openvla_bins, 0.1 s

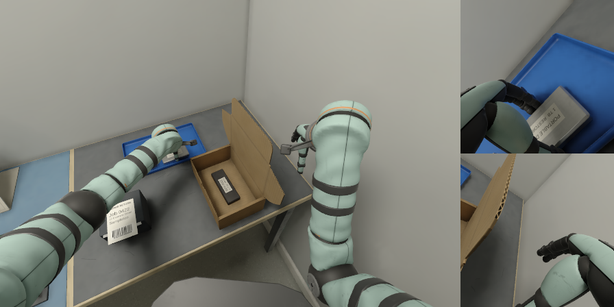R 169 0 527, 1 63 77, 7 -77 63, 81, tips 13 -10 103, 18 89 104, 3 90 105. L -219 -3 827, 0 63 77, 43 69 -57, 59, tips 13 -4 105, 17 -76 106, 4 -77 105. Base. Camera 656, 0 -63 -78

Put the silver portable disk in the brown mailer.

128 128 128 128 128 128 255 128 128 128 128 128 128 128 128 128 128 128 128 128 128 128 163 128 123 128 128 133 128 128 132 128 128 128 128
